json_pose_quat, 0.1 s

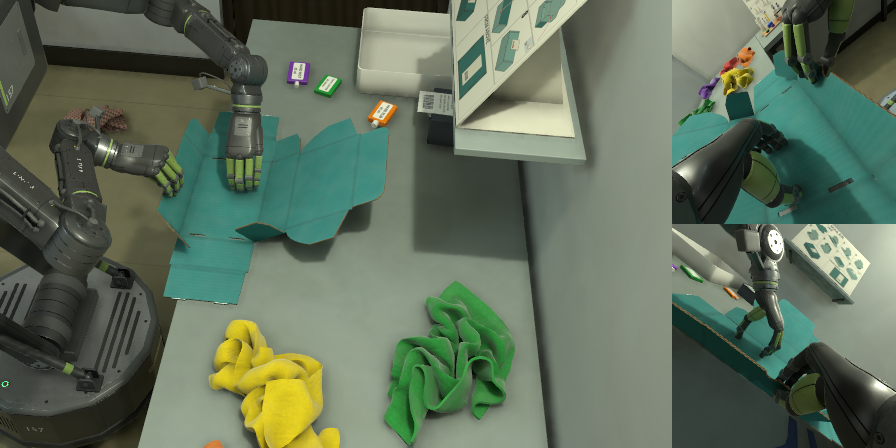R 378 -31 854, 46 4 -89, 89 7 46, 3, tips 15 36 124, 21 54 126, 4 53 125, -13 51 122, -28 51 109. L 500 52 817, 1 -1 -100, -1 100 -1, 62, tips 15 -8 124, 21 -85 126, 5 -85 125, -12 -86 122, -28 -88 109. Base. Camera 746 -1184 2028, -2 68 -74, 100 7 4
{"right": {"position": [0.378, -0.031, 0.854], "rotation": [0.160, 0.660, 0.713, 0.173], "gripper": 0.003, "thumb": [0.015, 0.036, 0.124], "index": [0.021, 0.054, 0.126], "middle": [0.004, 0.053, 0.125], "ring": [-0.013, 0.051, 0.122], "little": [-0.028, 0.051, 0.109]}, "left": {"position": [0.500, 0.052, 0.817], "rotation": [0.006, -0.006, 1.000, -0.004], "gripper": 0.062, "thumb": [0.015, -0.008, 0.124], "index": [0.021, -0.085, 0.126], "middle": [0.005, -0.085, 0.125], "ring": [-0.012, -0.086, 0.122], "little": [-0.028, -0.088, 0.109]}, "base": [0.000, 0.000, 0.000]}

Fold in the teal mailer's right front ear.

{"right": {"position": [0.377, -0.031, 0.854], "rotation": [0.159, 0.661, 0.713, 0.173], "gripper": 0.034, "thumb": [0.015, 0.016, 0.124], "index": [0.021, 0.073, 0.126], "middle": [0.004, 0.072, 0.126], "ring": [-0.013, 0.071, 0.122], "little": [-0.028, 0.075, 0.109]}, "left": {"position": [0.500, 0.053, 0.798], "rotation": [0.006, -0.002, 1.000, 0.001], "gripper": 0.063, "index": [0.021, -0.086, 0.126], "middle": [0.004, -0.086, 0.126], "little": [-0.027, -0.089, 0.109]}}
